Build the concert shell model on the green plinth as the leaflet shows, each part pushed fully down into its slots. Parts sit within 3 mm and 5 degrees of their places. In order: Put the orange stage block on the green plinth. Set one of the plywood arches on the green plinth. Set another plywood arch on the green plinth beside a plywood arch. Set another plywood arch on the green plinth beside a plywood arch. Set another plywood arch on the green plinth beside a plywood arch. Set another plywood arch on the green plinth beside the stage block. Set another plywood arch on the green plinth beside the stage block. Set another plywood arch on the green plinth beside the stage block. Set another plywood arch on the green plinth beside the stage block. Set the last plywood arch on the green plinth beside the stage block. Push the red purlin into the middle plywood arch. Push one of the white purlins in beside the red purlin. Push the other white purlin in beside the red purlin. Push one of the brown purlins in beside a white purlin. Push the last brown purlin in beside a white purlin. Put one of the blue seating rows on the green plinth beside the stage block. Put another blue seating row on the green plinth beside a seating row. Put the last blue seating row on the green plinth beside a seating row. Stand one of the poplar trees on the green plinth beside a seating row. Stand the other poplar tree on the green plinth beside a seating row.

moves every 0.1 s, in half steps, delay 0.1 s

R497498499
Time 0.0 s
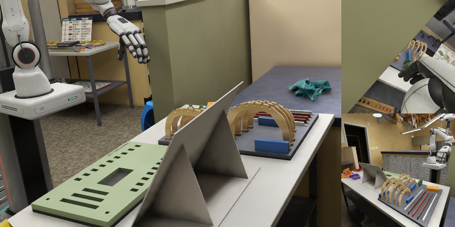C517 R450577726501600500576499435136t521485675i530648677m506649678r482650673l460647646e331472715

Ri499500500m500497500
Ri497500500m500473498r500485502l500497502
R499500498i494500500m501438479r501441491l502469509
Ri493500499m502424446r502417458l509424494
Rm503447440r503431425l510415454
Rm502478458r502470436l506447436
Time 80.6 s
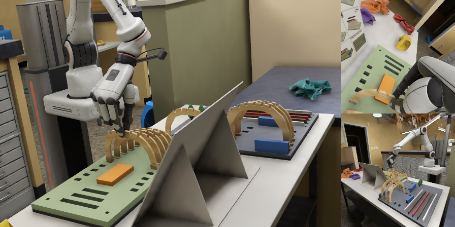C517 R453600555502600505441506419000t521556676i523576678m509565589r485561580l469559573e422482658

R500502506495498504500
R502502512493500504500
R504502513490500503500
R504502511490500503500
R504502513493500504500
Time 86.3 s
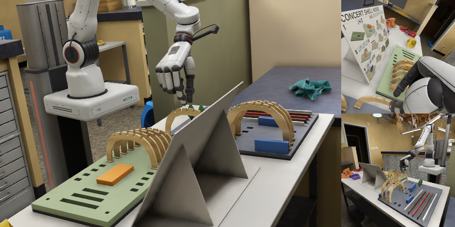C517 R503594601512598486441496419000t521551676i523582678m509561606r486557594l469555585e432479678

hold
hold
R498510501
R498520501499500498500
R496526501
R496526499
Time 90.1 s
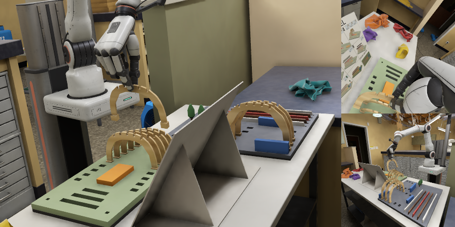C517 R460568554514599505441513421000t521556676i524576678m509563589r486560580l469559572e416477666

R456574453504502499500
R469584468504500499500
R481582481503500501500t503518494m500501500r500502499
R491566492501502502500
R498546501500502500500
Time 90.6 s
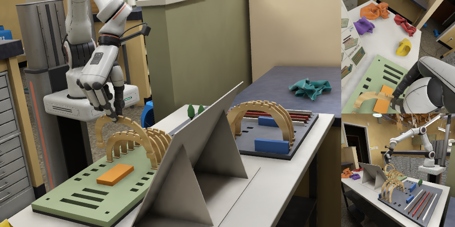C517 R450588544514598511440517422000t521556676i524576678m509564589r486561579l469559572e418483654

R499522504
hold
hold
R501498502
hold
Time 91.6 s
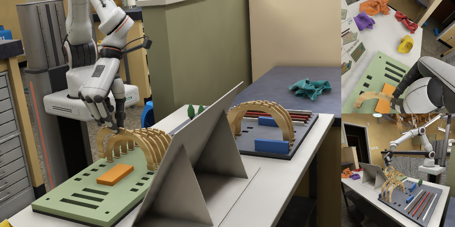C517 R450593544514598510440517422000t521556676i524576678m509564589r486561579l469559572e419483653

hold
R497500503
R495502504497500503500
R495504504
R497504503
R497504503
R498504501
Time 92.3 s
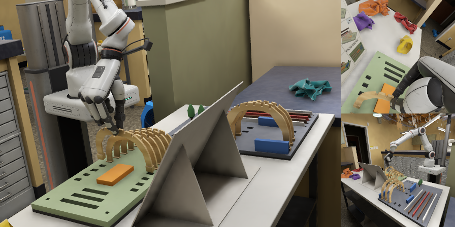C517 R450595544513599509440515422000t521556676i524576678m509564589r486561579l469559572e419483654

R499502498500502500500
R501500496501504502500
R500500494498504501500
R497502497497504499500
R493502504497502497500
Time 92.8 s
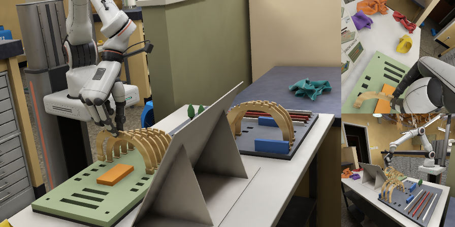C517 R450596543513599508438514423000t521556676i524576678m509564589r486561579l469559572e419484652

R490504509496502495500
R490504509496502493500t504518494i502482493
R490504507496500493500
R490504509496500495500
R490504509496500495500
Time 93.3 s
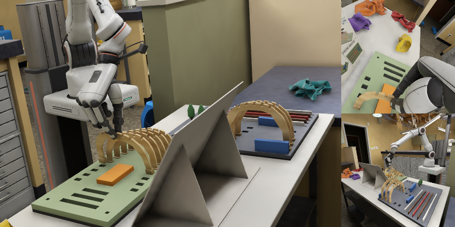C517 R448597545518598505438515423000t521556676i523576678m509564589r486561579l469559572e417482655

R491502505496498495500
R492500500
R496498499497496499500
R501498504494496502500
R503498510493498504500
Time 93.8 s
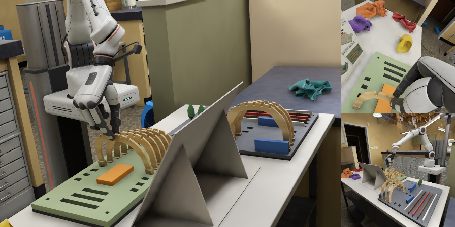C517 R446598545521598503440515421000t521556676i523576678m509564589r486561579l469559572e416481657

R504498513491500505500
R504500513491500505500
R506500513493500504500
R506500513493500504500
R504500513493500504500
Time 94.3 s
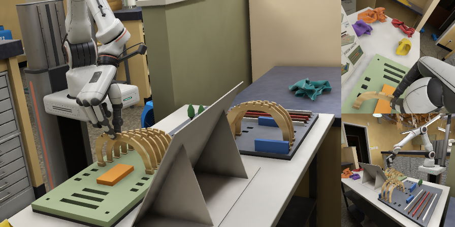C517 R448598547517599496440507420000t521556676i523576678m509564589r486561579l469559572e416479660

R504500513493500504500
R506502513493500504500
R504502513493502504500
R504504513493502504500
R506502513493500504500
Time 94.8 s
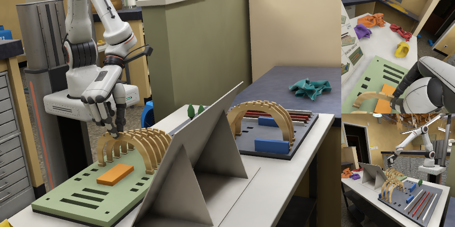C517 R449599550513599489440498420000t521556676i523576678m509564589r486561579l469559572e417479663

R504504511495500504500
R502504508496500501500
R502508506498500501500
R499508504498500501500
R499504503
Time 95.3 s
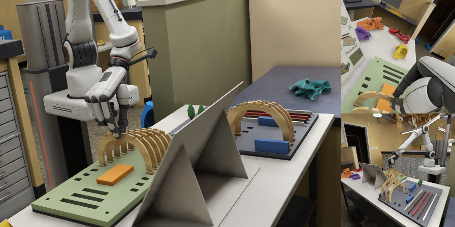C517 R451601552511598485440494420000t521556676i523576678m509564589r486561579l469559572e418479663

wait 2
Rt503512496i502488496
Rt501503499i501497499
Rt500499500i500501500
R496502501t500499500i500501500
Rt500498500i499502500
Rt500498500i499502500
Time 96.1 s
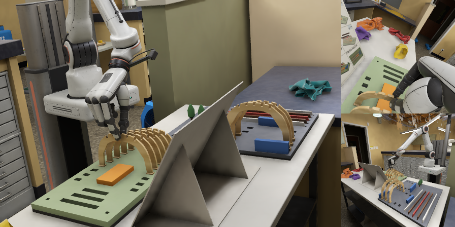C517 R450601552510598484440494420000t522553677i523578679m509564589r486561579l469559572e418479663

Rt500497500i499503500
hold
Rt500499500i500503500m500498504r500498503l501498503
Rm500499505r500498505l500498504
Rm500498510r500497510l501497508
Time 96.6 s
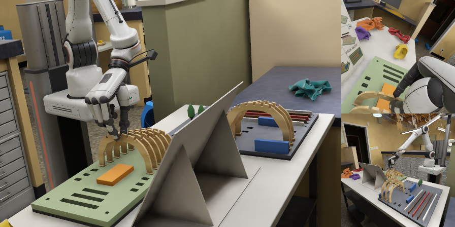C517 R450601552510598484440494420000t521550677i523581678m509563593r486560582l469558574e418479663

Rm499500507l500499506
R501492502m499501506r500500505
R501478502m500500503r500500503l500500502
R508464504m500500503r500500503l501500502
R529458514499500498500m500500503l501500502
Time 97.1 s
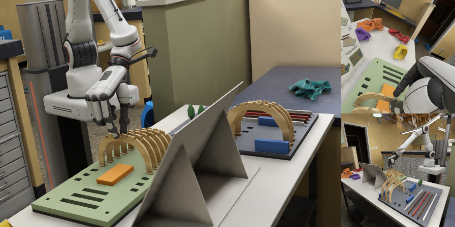C517 R451597552511598484440493420000t521551677i523582678m509562602r486558591l469556582e417478665

R554462525m500500503r500499502l501500502
R577470532499500496500r500499502l500500502
R589482537m500499502l500499502
R594488540499498496500
R594490540
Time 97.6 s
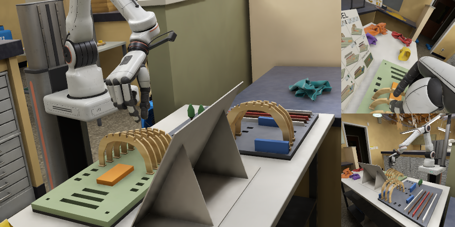C517 R472590561513597482440494421000t521551677i523582679m509562606r486557594l469555585e422478669

R594492540501498496500
R594494540500498494500
R594494540
R594494540500500494500
R594496538500500494500
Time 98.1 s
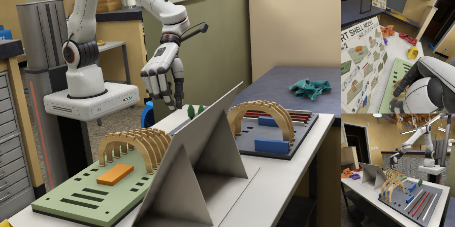C517 R499588571517597481440495421000t521551677i523582679m509562606r486557594l469555585e432481669

R594496538498498494500
R594496538498498494500
R592496538500498494500
R594498540500498494500
R592498538498498494500
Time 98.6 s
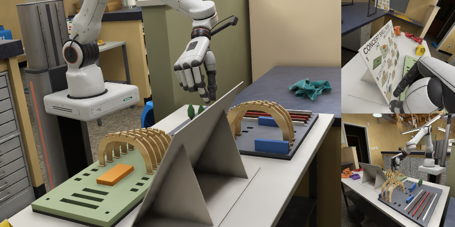C517 R526587582521596480440496420000t521551677i523582678m509562606r486557594l469555585e445487669

R592498538
R592500538498498494500
R591502536
R591504536500498494500
R587508536500498494500
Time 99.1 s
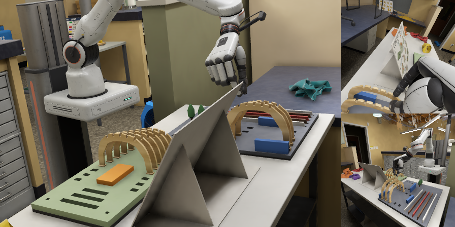C517 R552588592524595479440497420000t521551677i523582678m509562606r486557594l469555585e461499670

R575512531498498494500
R553516521
R529516512499500496500
R509510503
R500500500
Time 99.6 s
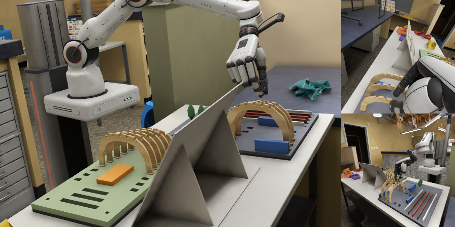C517 R566592597526594477440497420000t521551677i523582678m509562606r486557594l469555585e470508671

R497496499501498497500
hold
hold
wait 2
R496498499
R493496498
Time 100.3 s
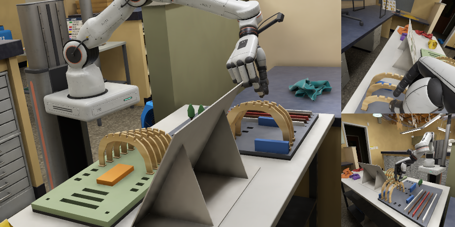C517 R566592597527594478440498420000t521551677i523582678m509562606r486557594l469555585e469508671

hold
hold
hold
R494508495
R493518490
R493526492
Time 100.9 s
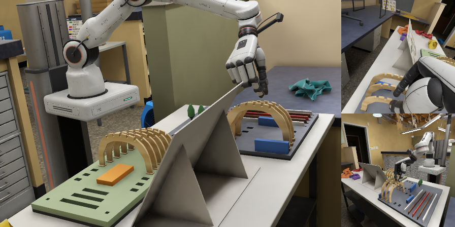C517 R565593596527594478440498420000t521551677i523582678m509562606r486557594l469555585e469508671

R494526495497500499500
R495522497
R496516499
hold
hold
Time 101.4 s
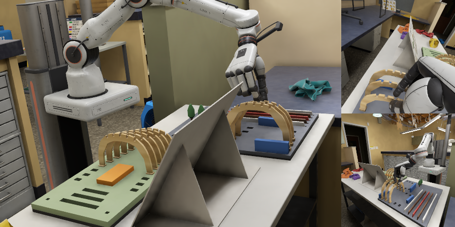C517 R564600595527593477440498420000t521551677i523582678m509562606r486557594l469555585e470509670

R498496501
hold
Rt500503500i500496500
Rt500505500i500494500
Rt500505500i501494500
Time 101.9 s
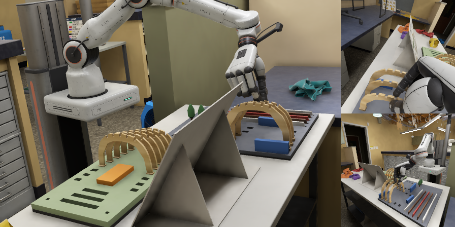C517 R565600595527593477440498420000t521553677i523579679m509562606r486557594l469555585e470509670

Rt500505500i501494500
Rt500504499i501494498m500500499r500500499
Rt501511496i502488495m500500496r500500496l501501497
Rt502518493i503482492m500499495l501501496
Rt502519493i503482493m500500495r500500496
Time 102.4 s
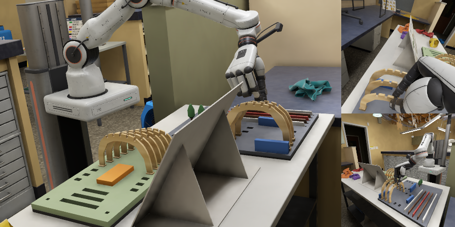C517 R565600595527593477440498420000t522555676i523576678m509561602r486557591l470556582e470509670

Ri503481493m500500495r500500496l501501496
Rm500500495r500500496
Rm500500496r500501496l501501497
R497484499503500501500m500500496r500501496l500501497
R497468499m500500496r499501496l500501497
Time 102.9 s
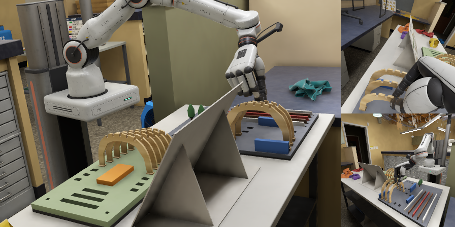C517 R565599595527594478440498420000t521556676i523576678m509562595r486558585l470558577e470509670

R496444499502500499500m500500496r499501496l500501497
R494426500504500499500m500501496l500501497
R492406500504500501500
R487394500504500501500m500502498r500502498l500501498
R478394503504500499500
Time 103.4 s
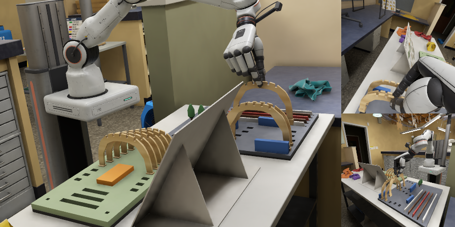C517 R563577595527594480440500420000t521556676i523576678m509563590r486559581l469559573e465503671

R467396502504502501500
R451406503504502501500
R432420505504500501500r499502499
R411448503504500501500
R395476499504500501500
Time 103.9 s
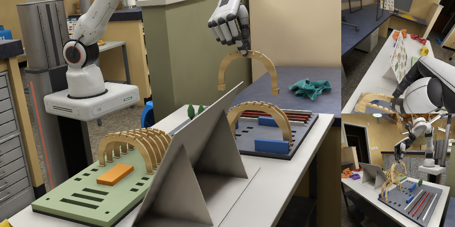C517 R548554597527595484440504420000t521556676i523576678m509564589r485561579l469560572e450489674

R387496495504500501500
R386504492504502501500
R388508485504502501500
R391506480
R394506475505502503500
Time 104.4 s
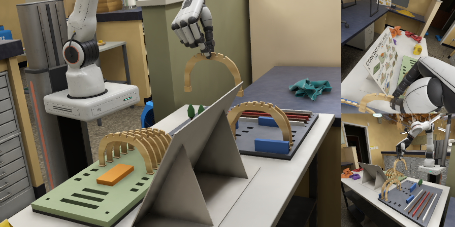C517 R518556594528595487440507420000t521556676i523576678m509564589r485561579l469560572e426476680

R394506470
R396506461503500503500
R398506455504500501500
R402506449504502501500
R403508445503502501500
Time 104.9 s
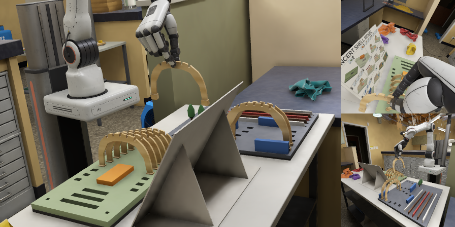C517 R490558583529595492440511420000t521556676i523576678m509564589r485561579l469560572e411473684

R410508440503502501500
R414506435503502501500
R417506428503502501500
R422506424503502501500
R427506420
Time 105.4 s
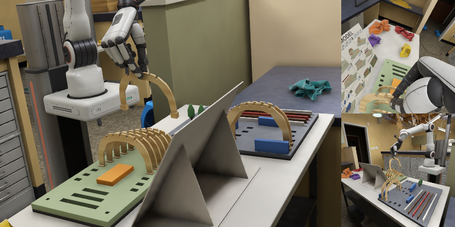C517 R466561565529596496440514421000t521556676i523576678m509564589r485561579l469560572e409473681

R429508415501500502500
R436516415503502501500
R441530418
R453556429500502500500
R463576442500500500500
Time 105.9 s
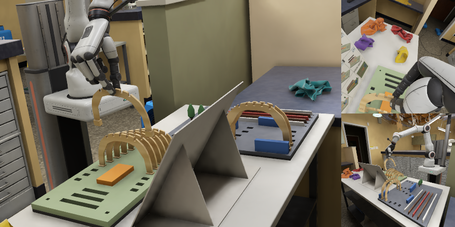C517 R449569543529596499440517422000t521556676i523576678m509564589r485561579l469560572e411477666

R477590461500500500500
R487590479500502500500
R495572491500502500500
R499550498
R501524502t503518493i503482493
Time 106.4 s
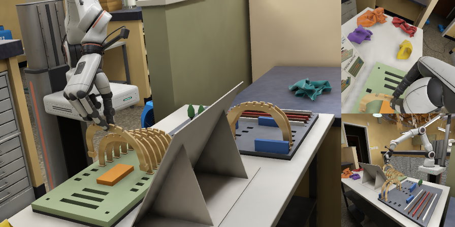C517 R445590536529596501440519422000t521556676i523576678m509564589r485561579l469560572e413481655

R501506504
hold
hold
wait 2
R501500502
R501500504
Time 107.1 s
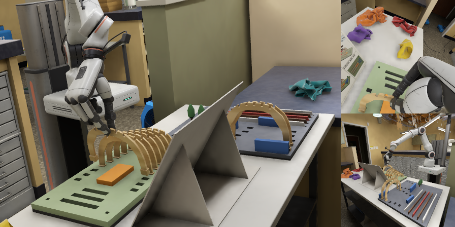C517 R445591536529596500440518422000t522556676i523576678m509564589r485561579l469560572e414481655

hold
hold
hold
R499500503499500503500
R499504503497498503500
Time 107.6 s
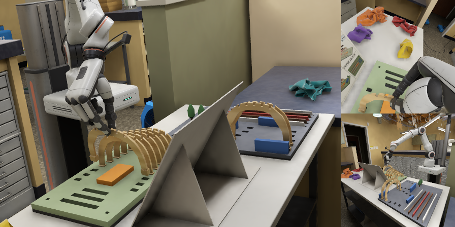C517 R445591537528596500439518422000t522556676i523576678m509564589r485561579l469560572e414481655

R499506503497498503500
R499504503
R499502503498500501500
R499504503
R500504500
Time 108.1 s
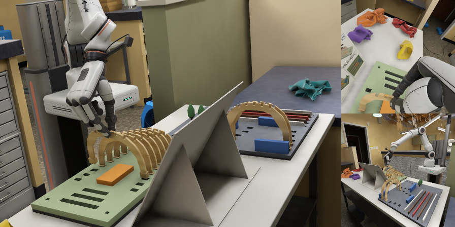C517 R445593537526596498440515421000t522556676i523576678m509564589r485561579l469560572e414481655

R501502496500504500500
R500498492
R497500497499502498500
R493502504496502495500
R490504509496502493500
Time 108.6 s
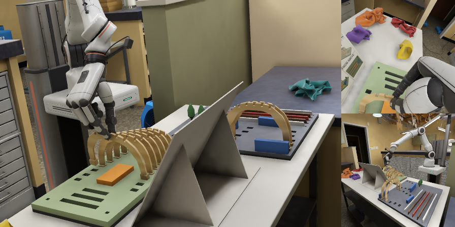C517 R445594536528596497438516423000t522556676i523576678m509564589r485561579l469560572e414482654

R490504509496502495500
R490504507496502495500
R490504509496500495500
R490504509496500495500
R492504507496500495500
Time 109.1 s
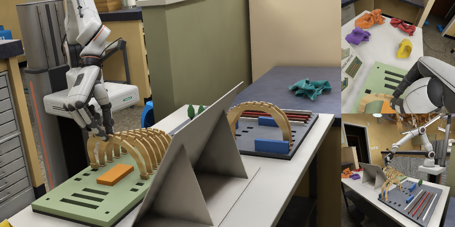C517 R443596537533594494439516423000t522556676i523576678m509564589r485561579l469560572e412480656

R492502502499498496500
R496500499497496499500
R499498503494496502500
R502498508493498504500
R504498511493500504500
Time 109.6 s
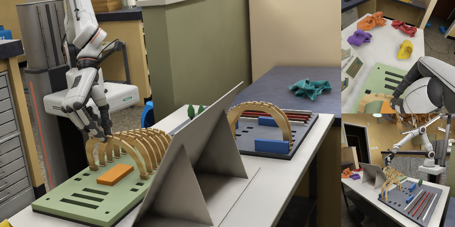C517 R442596538533594491441513420000t522556676i523576678m509564589r485561579l469560572e411480658

R506498513493500504500
R507498515492500502500
R504500513493500504500
R504500513493500504500
R506500513493500504500
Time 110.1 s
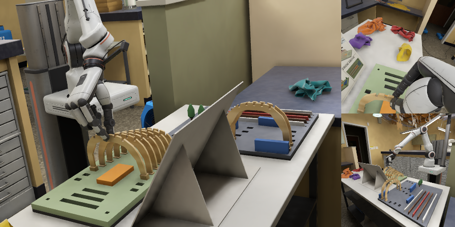C517 R444596541530594485441506420000t522556676i523576678m509564589r485561579l469560572e412478661

R504502513493500504500
R506502513493500504500
R506502513492500502500
R504502511492500502500
R504502513495500504500
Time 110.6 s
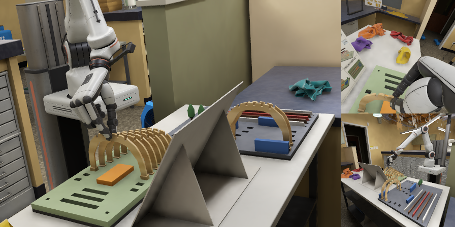C517 R445597543527594478441498420000t522556676i523576678m509564589r485561579l469560572e413478664

R506502511495500504500
R502506508
R501510504498500501500
R501508502
hold
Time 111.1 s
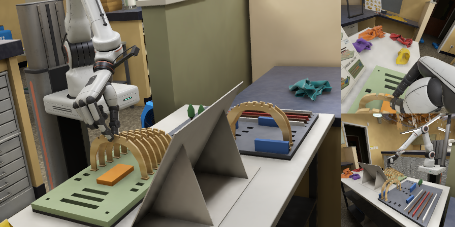C517 R446599544525594475441495420000t522556676i523576678m509564589r485561579l469560572e414478664

hold
Rt503515495i502485494
Rt501506498i501494498
Rt500499500i500501500
Rt500499500i500501500
Rt500499500i500502500
R499500503t500498500i500502500
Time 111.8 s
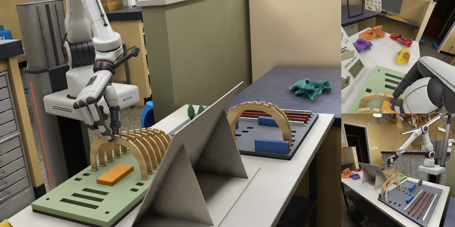C517 R446599545525594475441495420000t522553676i523578678m509564589r485561579l469560572e414478664

Rt500497500i499503500
Ri499503500
Rt500499500i499503500m500500503r500499502l500499502
Rt500501500m500497506r501498506l500499504
Rt500501500m500498511r501495507l501496505
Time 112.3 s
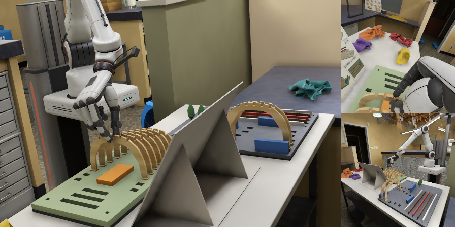C517 R446599545525594475441495420000t522551676i523581678m509563592r486560582l468559574e414478664

Ri500501500m500500507r501498508l501496506
R498496501m500500504r499500506l501498507
R498482501m500500503r499500506
R503466501t500499500r499500503l501501504
R520452510m499500503r500500502l501500502
